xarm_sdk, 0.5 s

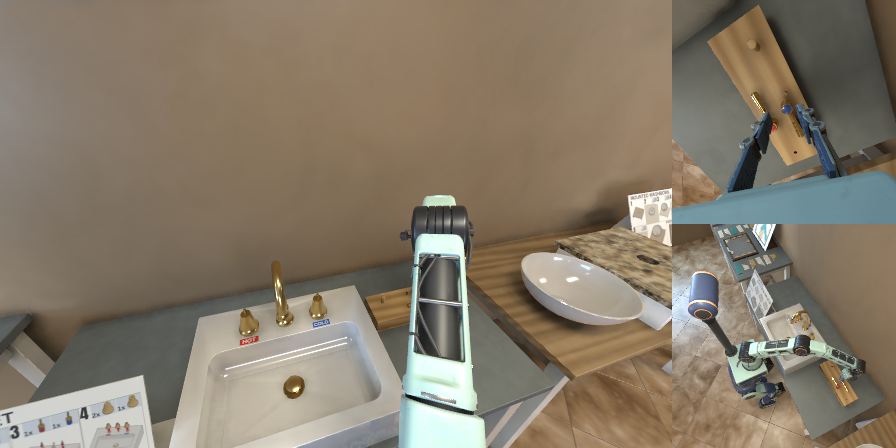R 568 -364 139, 0 6 -100, 97 -23 -2, 44. Base. Camera 7 109 762, 83 -24 -51, -28 -96 0
arm.set_servo_cartesian([568.3, -363.7, 138.8, -179.0, -3.3, 76.9])
arm.set_gripper_position(273)
base.move(0.0, 0.0, 0.0)

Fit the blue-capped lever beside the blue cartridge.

arm.set_servo_cartesian([571.7, -369.9, 129.8, -179.7, -3.1, 77.0])
base.move(0.0, 0.2, 0.0)
